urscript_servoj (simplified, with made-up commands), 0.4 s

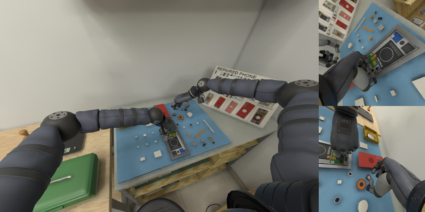R joints 100 55 -118 86 128 -43 -54, 572 -265 968, 0 0 -100, 43 90 0, 7, tips 17 31 106, 18 63 108, 6 43 74, -10 40 66, -21 39 60. L joints 81 3 -102 87 69 -50 6, 467 -146 906, 16 18 -97, -13 98 16, 3, tips 17 -34 106, 18 -58 108, 7 -44 66, -10 -41 59, -22 -41 53. Torso joints 741. Base. Camera 131 -20 1458, 71 -18 -68, -24 -97 0
right: servoj([1.7369, 0.9602, -2.0612, 1.4983, 2.2352, -0.7576, -0.9381])
right: rq_move(236)
right: set_thumb([0.017, 0.031, 0.106])
right: set_index([0.018, 0.063, 0.108])
right: set_middle([0.006, 0.043, 0.074])
right: set_ring([-0.010, 0.040, 0.066])
right: set_little([-0.021, 0.039, 0.060])
left: servoj([1.4216, 0.0511, -1.7877, 1.5203, 1.1970, -0.8681, 0.0983])
left: rq_move(248)
left: set_thumb([0.017, -0.034, 0.106])
left: set_index([0.018, -0.058, 0.108])
left: set_middle([0.007, -0.044, 0.066])
left: set_ring([-0.010, -0.041, 0.059])
left: set_little([-0.022, -0.041, 0.053])
set_torso([0.741])
set_base([0.000, 0.000, 0.0000])

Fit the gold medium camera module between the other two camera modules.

right: rq_move(237)
right: set_index([0.018, 0.062, 0.108])
right: set_middle([0.006, 0.044, 0.074])
left: servoj([1.4210, 0.0501, -1.7879, 1.5207, 1.1969, -0.8682, 0.0991])
left: rq_move(239)
left: set_thumb([0.018, -0.032, 0.106])
left: set_index([0.018, -0.061, 0.108])
left: set_middle([0.007, -0.044, 0.068])
left: set_little([-0.021, -0.040, 0.054])
set_base([0.000, 0.000, -0.0001])
